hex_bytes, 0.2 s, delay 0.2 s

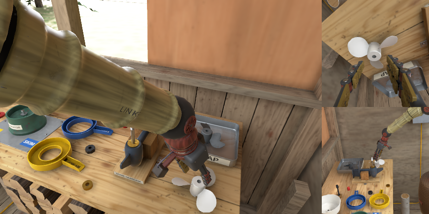R 116 472 375, 32 91 27, -65 0 76, 57. Camera 579, 1 55 83, 100 -3 0

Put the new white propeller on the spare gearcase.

7FC7FB85C89181D926912
